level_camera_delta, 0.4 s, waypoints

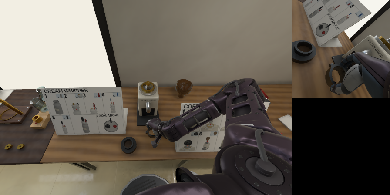R 34 616 261, 0 100 0, -55 0 84, 51, tips 13 9 105, 20 73 105, 5 72 105, -8 33 50, -18 33 44. Base. Head -22 51. Camera 723, 0 78 63, 100 0 0

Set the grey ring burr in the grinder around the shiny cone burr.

R495398537500500500485t501524496i499488499m500487498r499501498l500501499 B500500500
